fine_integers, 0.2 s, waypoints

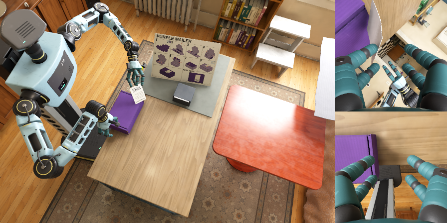R 373 -161 968, 14 -3 -99, -17 -99 0, 49, tips 18 -33 131, 19 33 131, -19 33 131, -19 -33 131. L 437 135 980, 32 -83 -45, 69 -12 71, 40, tips 19 28 131, 19 -29 131, -19 -28 131, -19 28 131. Base. Camera 702 -524 2094, -4 43 -90, 98 20 5
37276,-16147,96789,31079,-2671,2212,4947,1843,-3298,13126,1857,3269,13110,-1857,3287,13077,-1857,-3271,13145,43657,13528,98036,17882,9937,-1804,4019,1873,2785,13105,1857,-2854,13115,-1857,-2805,13095,-1857,2763,13082,0,0,0

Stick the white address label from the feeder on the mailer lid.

38680,-13740,95863,31046,-2674,2733,3974,1843,-2798,13126,1857,2769,13110,-1857,2787,13077,-1857,-2771,13145,43678,13768,98851,17878,9936,-1813,3558,1873,2285,13105,1857,-2860,13116,-1857,-2305,13095,-1857,2363,13082,-10,-2,1
